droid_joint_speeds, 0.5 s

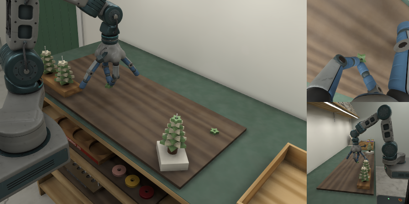R joints -54 69 3 123 0 54 -89, 452 61 74, 0 0 -100, 26 96 0, 0, tips 0 -7 157, 113 0 147, 0 11 158, -113 0 147. Torso joints 564. Base. Camera -202 -710 639, 64 54 -54, 67 -74 6

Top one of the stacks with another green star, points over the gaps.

[-0.29, -0.08, -0.47, -0.16, 0.02, 0.64, 0.73, 1.00, 0.000, 0.000, 0.000, -0.014, 0.000, 0.008, 0.000, 0.000, 0.000, 0.014, 0.000, 0.008, 0.000, 0.000, 0.000, 0.000]
